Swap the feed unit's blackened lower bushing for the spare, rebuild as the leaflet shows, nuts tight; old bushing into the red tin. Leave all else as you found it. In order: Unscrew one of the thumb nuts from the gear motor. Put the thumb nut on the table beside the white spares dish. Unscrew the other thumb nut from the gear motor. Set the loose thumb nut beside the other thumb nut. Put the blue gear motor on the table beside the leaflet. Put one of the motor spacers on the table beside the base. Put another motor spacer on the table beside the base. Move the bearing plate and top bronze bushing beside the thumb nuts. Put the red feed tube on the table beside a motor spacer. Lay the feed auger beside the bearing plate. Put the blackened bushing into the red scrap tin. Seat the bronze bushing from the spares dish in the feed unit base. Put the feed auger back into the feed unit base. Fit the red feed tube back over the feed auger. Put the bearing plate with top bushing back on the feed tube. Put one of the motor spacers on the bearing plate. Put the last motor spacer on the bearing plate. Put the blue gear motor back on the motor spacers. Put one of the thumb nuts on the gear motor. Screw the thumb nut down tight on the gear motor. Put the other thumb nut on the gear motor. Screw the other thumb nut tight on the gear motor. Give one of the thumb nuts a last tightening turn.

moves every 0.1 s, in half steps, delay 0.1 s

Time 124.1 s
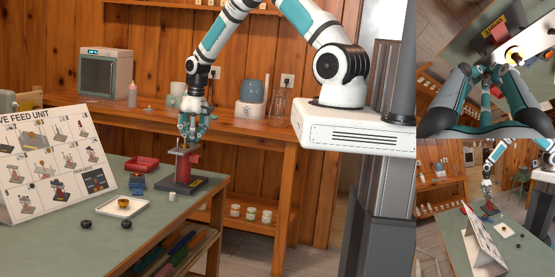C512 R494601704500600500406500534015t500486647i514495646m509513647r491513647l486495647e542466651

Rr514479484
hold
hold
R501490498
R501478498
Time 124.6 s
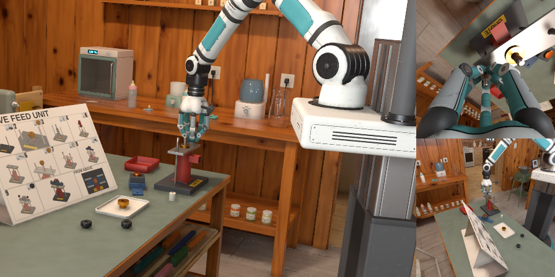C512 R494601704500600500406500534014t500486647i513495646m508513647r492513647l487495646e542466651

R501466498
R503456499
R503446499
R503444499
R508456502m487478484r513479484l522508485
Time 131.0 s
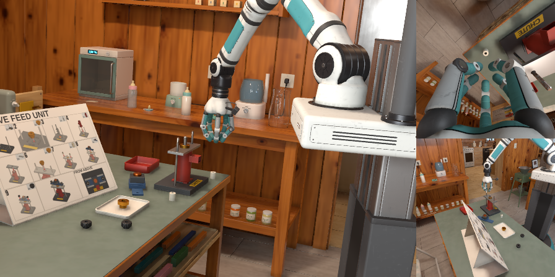C512 R515603719500600500406500534048t500467650i534489651m519526650r481526650l468490650e552466659

Rt500444500i576475488m534547500r466547500l426476491
Rt500450495i568478477m530541495r470541495l437479483
Rt500470493l462488482
Rt500487496i519494486l482494488
Rm503504498l486496489
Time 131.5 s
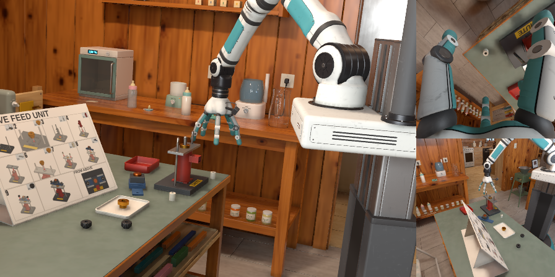C512 R515603719500600500406500534158t500411647i610464632m552571648r448571647l396466636e552466659

Rt500499500i503499497l492497494
Rl494498495
R504492497t500507500m498497500r502498500
R502480496t500511500m496494500r504495500
R500462496t500511500m494492500r506492500
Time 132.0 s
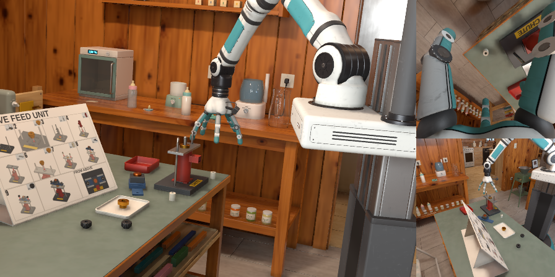C512 R515600719500600500406500534152t500418647i612463629m550568647r450569647l388464630e553465658

R497444492t500509499m494492499r506491499
R492430485t500507499m494492499r506491499
R481426475t500506500m494492500r506492500
R470436466t500505500m494491500r506492500
R461456457498500499500t500506500m493491500r507491500
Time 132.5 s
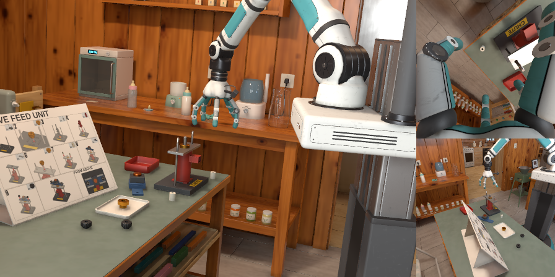C512 R510584713500600501406500534123t500428647i612463629m540555647r460556647l389464631e555456649

R452480446t500506500m493491500r507490500
R442504437t500507500m493491500r507491500
R439524433t500508500m493491500r507491500
R441542434t500508500m493490500r507491500
R448550442t500508500m497495500r503495500
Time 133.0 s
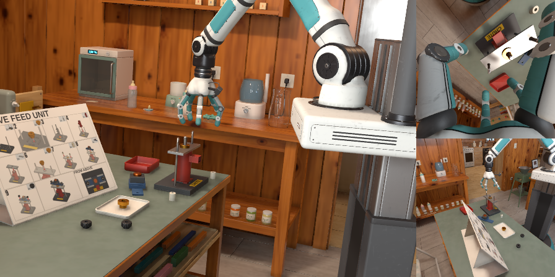C512 R494589696501600500406501534093t500440647i612463629m530542647r470542647l389464631e547456643

R458552453t500508500m497496500r503496500
R472546467t500509500m498497500r502497500
R483538476t500506500r502497500
R490530484i499500501m497496499r503496499l499500499
R495522491i501500500m499499500r501499500
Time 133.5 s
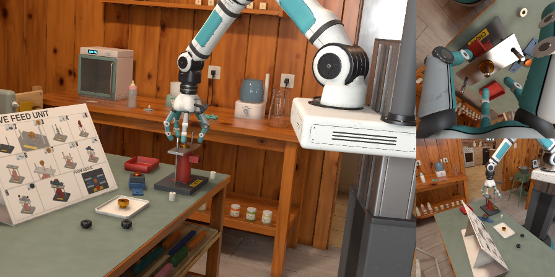C512 R487599689500600500406500534081t500449647i612463629m528538647r472538647l389464631e539462643

R498514495t500504500
R501508498t500506499i499501501m497496499r503496499
R501506498t500501500i499500501m501500500r499500500
Rt500502500m500499500r500499500
Rt500500501m502502501r498502501l497499497
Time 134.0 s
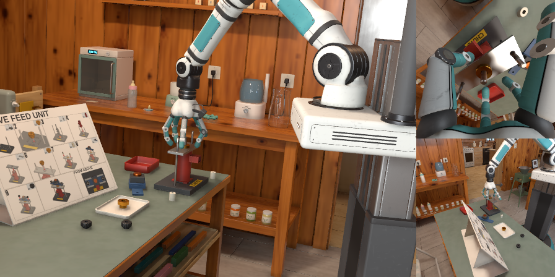C512 R487602689500600500406500534076t500453647i613463629m527537646r473537646l390464632e538464644

hold
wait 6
R502506501
R501512503
R501514503
R502512501
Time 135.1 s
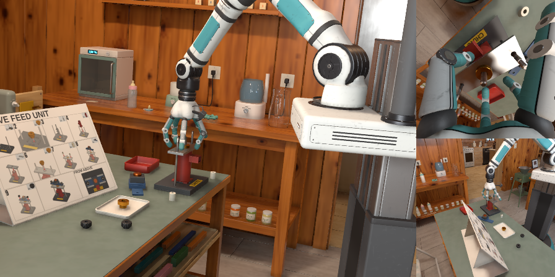C512 R487604689500600500406500534078t500453647i613463629m528538647r472538647l389464631e537465645

R503510499
R503506499
R501502498
hold
Rt500503500m498498500r502498500
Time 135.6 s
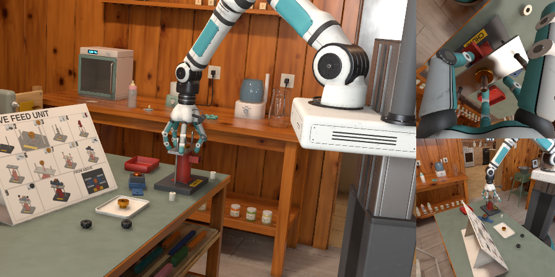C512 R487607689500600500406500534078t500453647i613463629m528538647r472538647l389464631e537466646

R503498499t500506500m496495500r504496500
Rt500509500m494493500r506493500
Rt500511500m494491500r506491500
Rt500511500m493491500r507490500
Rt500503499m499498499r501498499l498499498
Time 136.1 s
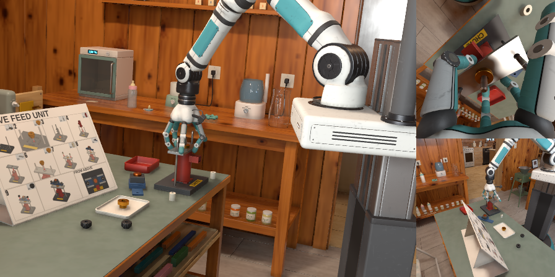C512 R487607689500600500406500534059t500462648i613463629m522531648r478531647l389464631e537466646

Rt500513494i498501502m494491496r505492496l501500500
Rt500523488i495502504m490484491r510485491l503501503
Rt500528486i493502506m487480489r513481490l506502505
Ri494502505r511481491l506502505
Rt500528486i494502505m489479490r510480491l506502505
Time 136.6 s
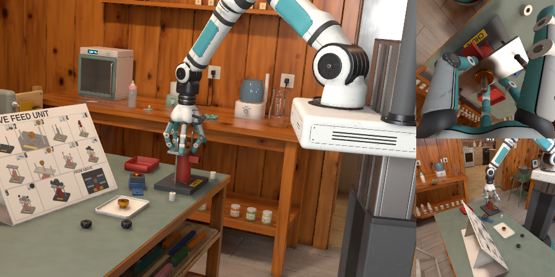C512 R487607689500600500406500534055t500464646i607465634m519530646r481530645l394465635e537467646

Rt500527487i494502505m490479491l506502504
Ri494502504m491479491
Ri495502504r509479491
hold
R500494500i497501502m492478491r508479491
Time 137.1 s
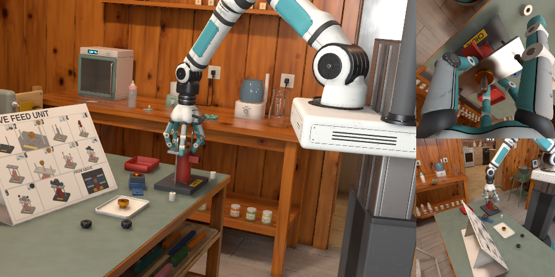C512 R487607689500600500406500534055t500464646i600468640m519530646r481530645l404469643e537466646

Ri500500499
hold
Ri499500500m493478491r507479492
Ri494502503
hold
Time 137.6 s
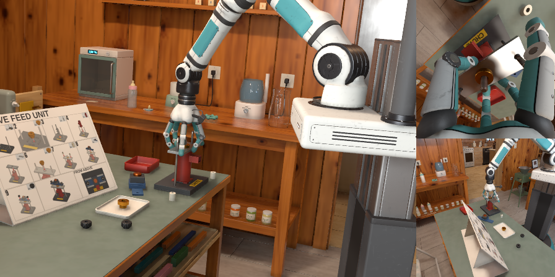C512 R487607689500600500406500534055t500463646i598468641m519529646r481529646l405469643e537466646

R501490498i494502503m494478491
R501482498i495502502r506479491
R501468498
R503454499
R503442499
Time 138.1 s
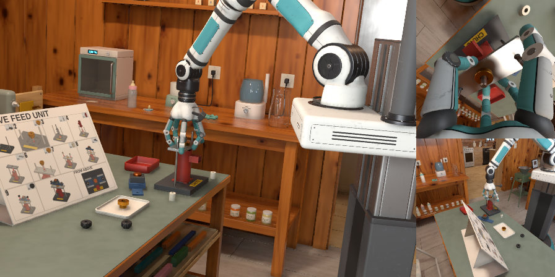C512 R487601689500600500406500534055t500463646i589471645m519529646r481529646l405469643e539463644

R503436499m495477491r505478491
R499440493500502500500
R495452482500506500500
R487466463500512500500
R476478438500516500500
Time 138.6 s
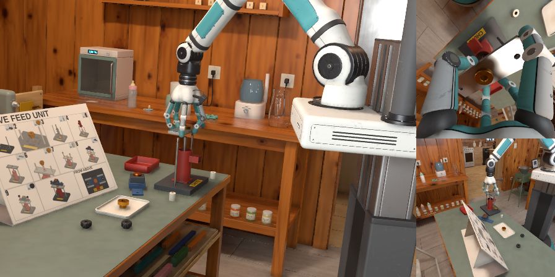C512 R486589687500600500407500537055t500463646i589471645m519529646r481529646l405469643e543456638

R466486417500520500500
R460494403500524500500t500529486m496477491r504478491
R458500398498524499500
R458504398498524499500
R458508398499526502500
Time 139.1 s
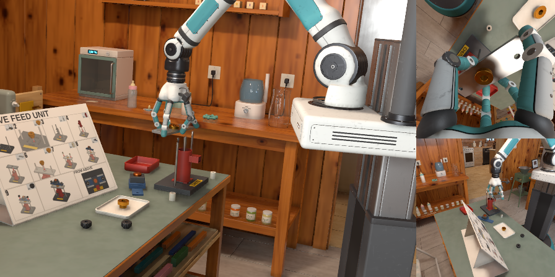C512 R475587664500600500416500555055t500463646i589471645m520528646r481529646l405469643e539454626

R458512398499526502500
R460516399499526502500m497477492r503478492
R459520401499526502500
R459524401497526501500
R458526402498524499500
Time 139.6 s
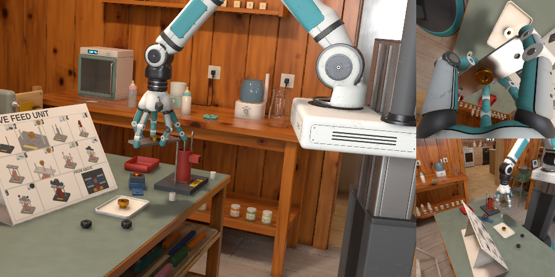C512 R463592636500600501433499574055t500463646i589471645m520529646r481529646l405469643e531457615

R458530402500524500500
R459534405499526502500m497477491r502478492
R460538408499526502500
R462544409497526501500
R464552412497526501500
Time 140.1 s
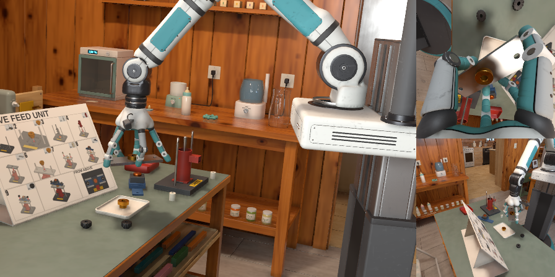C512 R451602610500600501452499588055t500463646i589471645m520528646r481529646l405469643e520466604

R465560419499526502500m498477491r501477492
R470566428499524502500
R476572440499522502500
R482568458499520502500
R490558475499516502500
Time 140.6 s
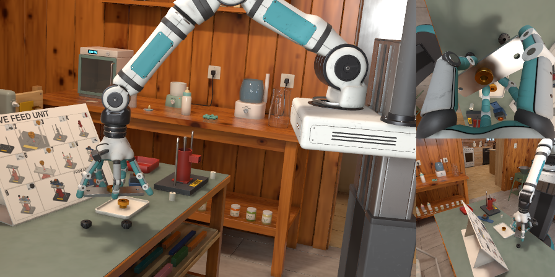C512 R443621590500600501473499596055t500463646i589471645m520528646r480528646l405469643e509483594

R494544488497512501500
R498530495497508501500m499477492r500478492
R500518500499504502500
R502512501499504502500
R501506503
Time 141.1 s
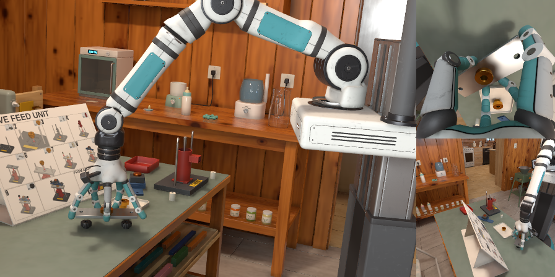C512 R441631587500600500482500598055t500463646i589471645m520528646r480528646l405469643e506490593

hold
hold
hold
Rm500477492r499477492
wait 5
R503498504
Rm501476492r498478492
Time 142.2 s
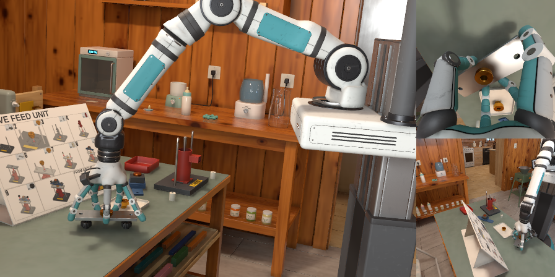C512 R441632587500600500483500599055t500463646i589471645m520528646r480528646l405469643e506490593

hold
hold
R504502500
R504508500502498501500
R504510502
R502506501
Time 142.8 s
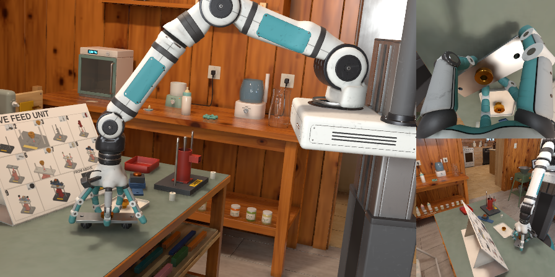C512 R441634587499600501482499598055t500463646i589471645m520528646r480528646l405469643e505491593

R502502501
R502502501t500523490m498483494r502484495l496499498
R503502504t500508498m500494499r500495499l499500499
Rt500499500m501500500r499500500l501500500
R504498502m501501500r499500500l501500501
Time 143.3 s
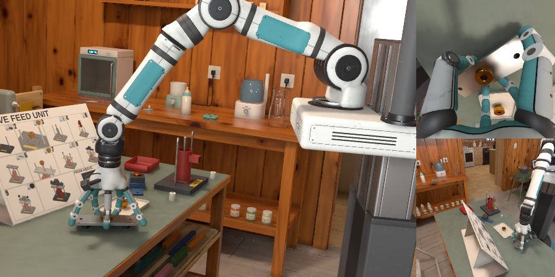C512 R441635587499600500482499598057t500461647i589471645m520529646r480529646l405469643e505492593

Rr499501500
Rt500500499m501501500r499501500
Rt500498500i504499498m503503500r497503500l498499499
Rt500494500i510497495m506506500r494506500l492498495
Ri516495491l491497494
Rt500498500i513495492m503503500r497503500l488496491
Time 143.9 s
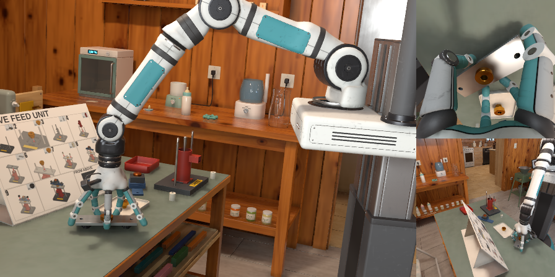C512 R441635587499600501482499598071t500455647i597469641m525534647r475534646l399467639e505492593

Ri513495490
Ri509497492l495499496
Ri507498494l496499497
Rl496499497
Rl496499496
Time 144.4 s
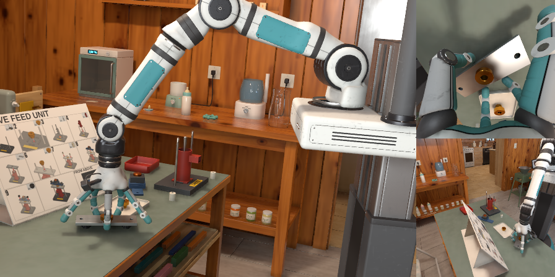C512 R441635587499600501482499598072t500456647i612464630m526535647r474535646l390464632e505492593

R501496503i501499499l497499497
R501484503l497499497
R502470501
R502466501i501500500
R502470501l497499497
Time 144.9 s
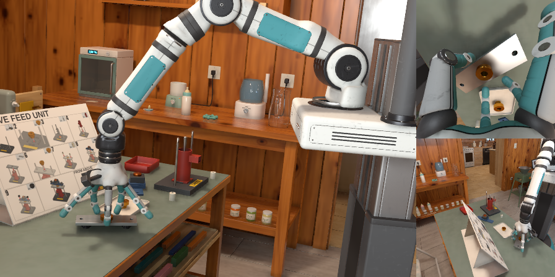C512 R441630587499600501482499598072t500456647i613463629m526535647r474535646l389464631e506489593

R502482501
hold
hold
R503498504
hold
hold
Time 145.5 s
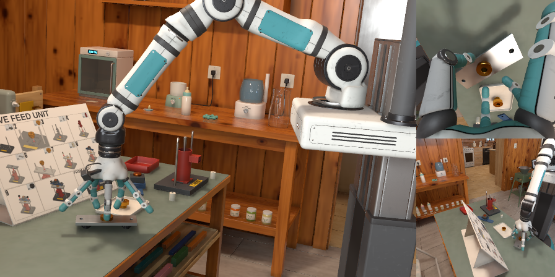C512 R441628587499600501482499598072t500456647i613463629m526535647r474535646l389464631e507487593

R502498501t500498501i499500501m501502501r499502501l499499499
Rt500487503i492502506m507511503r492511503l505502504
Rt500474504i483506513m517524504r483524504l515505511
Rt500461500i477508515m523532500r477532500l522507514
Ri480507512m520527497r480527497l520507512
Rt500479496
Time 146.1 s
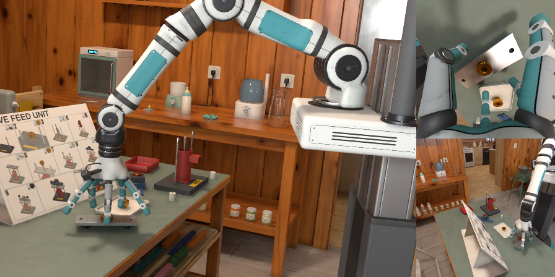C512 R441628587499600501482499598136t500423650i595469642m545562650r455561650l405469642e507487593

hold
Rr498503499
Rt500499499i499500500
R502490501500498500500t500508500i496501500m498498500r502498500l504501500
R503476504498494499500t500512500i493502500m496495500r505494500l508502500
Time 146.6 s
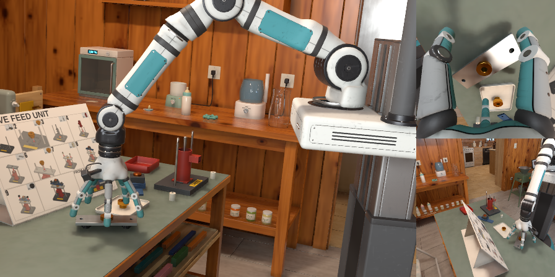C512 R441628587499600501482499598158t500410647i586472647m553572647r447573647l414472647e507487593

R502456505498488499500t500511500i491503500m495493500r506492500l510503500
R500434509499482502500t500508499i490503499m494492499r506491499l510503499
R496418518500476500500t500506499i490503499m494492499r506491499l510503499
R494406531500470500500t500505500i490503500m494492500r506491500l510503500
R491402542500468500500t500505500i490503500m494492500r506492500l510503500
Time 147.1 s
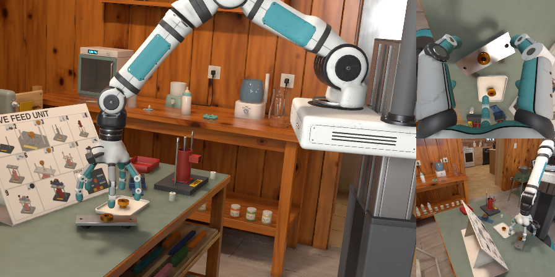C512 R441613590499600500466500594133t500426646i571477647m544561647r456560646l429477647e513475596

R487404556500468500500t500505500i490504500m494491500r507491500l510503500
R483414567501468498500t500506500i489504500m494491500r507491500l511503500
R483422578501468498500t500507500i489504500m494491500r507490500l511504500
R486432586500468500500t500508500i489504500m493491500r507490500l511504500
R489440592500468500500t500508500i489504500m493491500r507490500l511504500
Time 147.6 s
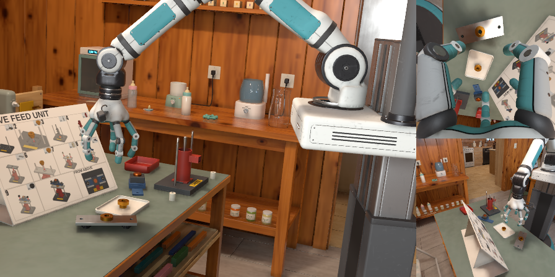C512 R436588609499600500437500577103t500436647i554483647m534547647r467545647l446483647e520466604

R493450599501468498500t500509500i489504500m493491500r507490500l511504500
R496458602501468498500t500508500i488503500m493490500r507490500l511504500
R504466604500468500500t500509500i490503500m493491500r503496500l506502500
R514472606502466501500t500510500i495501500m497496500r503496500l505501500
R524480607502466501500t500511500i497501500m497496500l504501500
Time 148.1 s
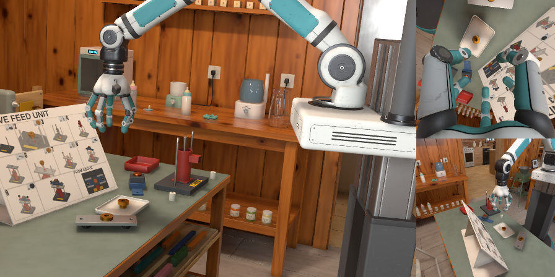C512 R435578634500600499418500557076t500448647i540487647m525535647r474535647l458487647e523465616

R534488605500468500500m499499500r501500500l501500500
R546494599500468500500t500506498i489504497m493490497r507491497l511504497
R557500594502468501500t500501500i499500500m499499500r501499500l502500500
R567506587502468501500t500503500
R572512581501468498500t500509498i492503497m495492497r505492497l510503497
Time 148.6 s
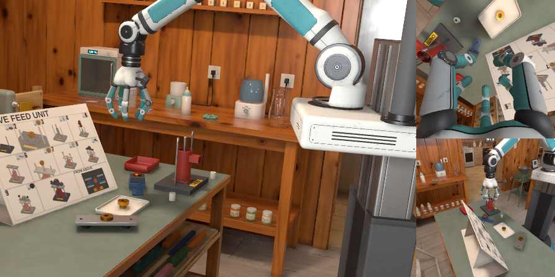C512 R447577661499600500405499530061t500458646i534489646m521529646r478530646l465489646e529462627

R580516574501468498500t500500501i502499500m502502500r499502500l498500500
R585520567500468500500t500501500i499500500m500499500r500499500l500501500
R589524560502466501500t500497501i507498502m504506502r496505502l493498502
R590530554503466499500i504499501
R586534548501470498500
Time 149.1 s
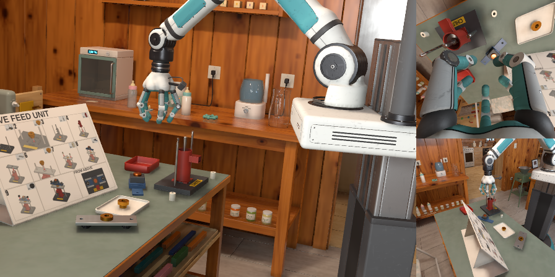C512 R471583681500600500400500496062t500461646i537488646m523531647r477531646l463488646e538458635

R580536540500472500500
R567536532500476500500
R550532521501482498500r500501500
R532528513501486498500
R519522507502490501500
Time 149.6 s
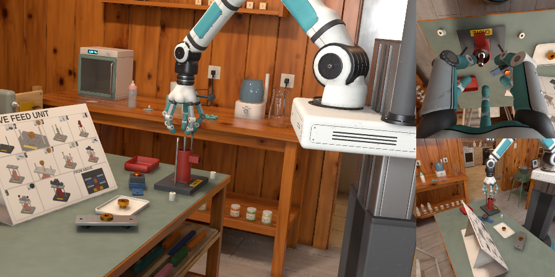C512 R486592688500600499403500477063t500460646i538488646m523532647r477532646l462488647e542459641

R510514502502494501500
R506510501
R504506500500498500500
R503502499
hold
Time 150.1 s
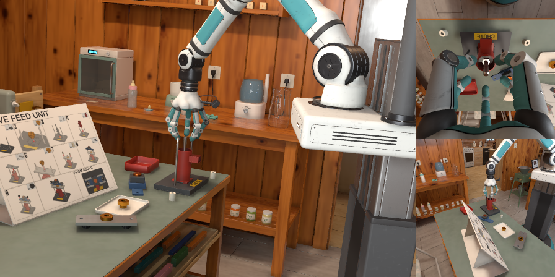C512 R488596689500600500404500472064t500460646i538488646m523532647r477532646l462488647e541460642

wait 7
R502498496
hold
hold
hold
R501512498
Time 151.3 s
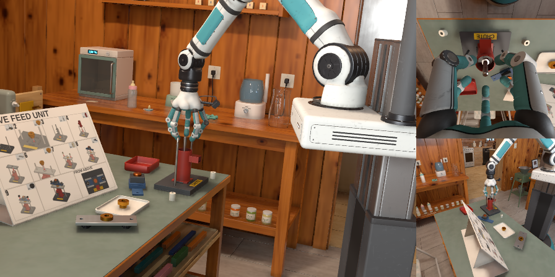C512 R488596689500600500404500472064t500460646i538488646m523532647r477532646l462488647e541460642

R502528496
R501542498
R501546498
R503538499
R503528499
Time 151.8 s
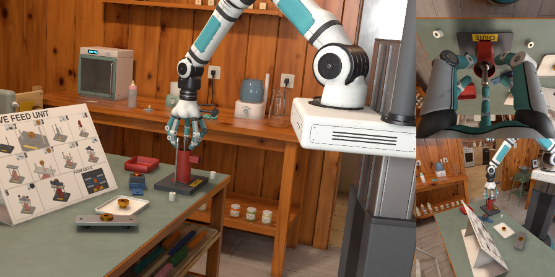C512 R488605689500600500404500472064t500460646i538488646m523532647r477532646l462488647e537465645

R503518499
R503510499
R503502499
hold
Rt500501500i499500500m499498500r501499500l502500500
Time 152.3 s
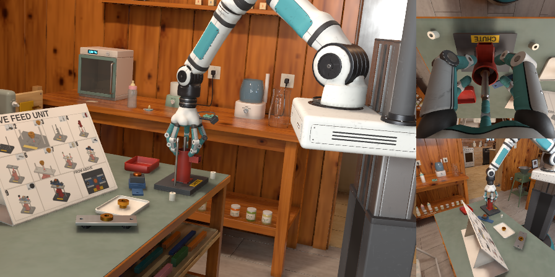C512 R488609689500600500404500472064t500460646i538488646m523532647r477532646l462488647e536467646

R501498498t500504500i496501500m497496500r503496500l505501500
Rt500508500i492502500m495493500r505493500l508503500
Rt500510500i490503500m494491500r506491500l510504500
Rt500511500i489504500m493490500r507490500l511504500
Rt500501500i498501500m499499499r501498500l502501499
Rt500511495i485505493m490487492r509486492l518505491
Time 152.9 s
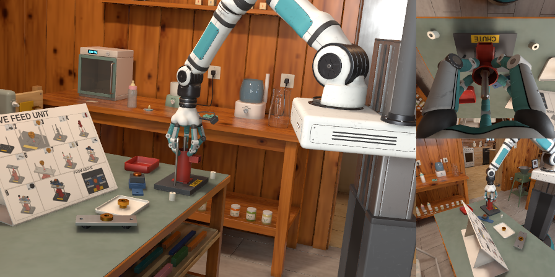C512 R488609689500600500404500472047t500468647i530490648m519525648r482526648l469490648e536467646

Rt500522487i470510481m481474480r519473480l533510479
Rt500530482i462512472m475467471r524466471l541513470
Rm476468473
Rt500528483r522467473l539513472
Ri463511474
hold
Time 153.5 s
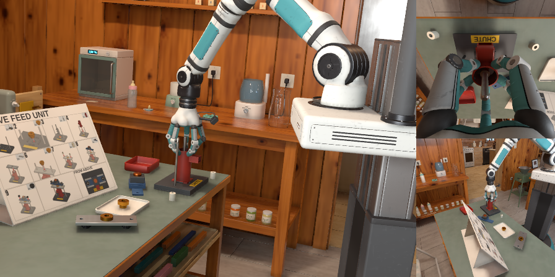C512 R488609689500600500404500472044t500470645i528492646m518524646r483525646l471490646e536467646

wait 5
R501486498
R501476498
R503462499i463510474r521466473l539514473
R503446499
R503428499
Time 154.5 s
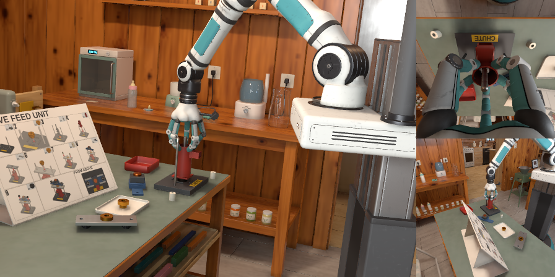C512 R488602689500600500404500472044t500470645i528491646m518524646r483525646l471490646e539463644

R501416498
R501412498
R501410498
R503408499i462509474m476469474
R502408501
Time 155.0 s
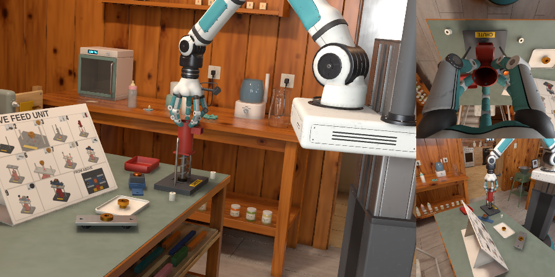C512 R488580689500600500404500472044t500470645i528491646m518524646r483525646l471490646e547452636

R500416500
R499428502
R494444513
R487460527
R478482547
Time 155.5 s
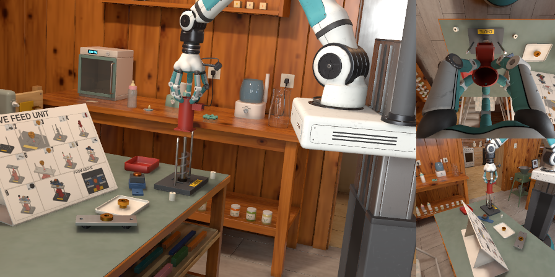C512 R486563692500600500404500472044t500470645i528491646m518524646r483525646l471490646e552449633

R472502564
R476526577
R487544583
R507560579
R524568571
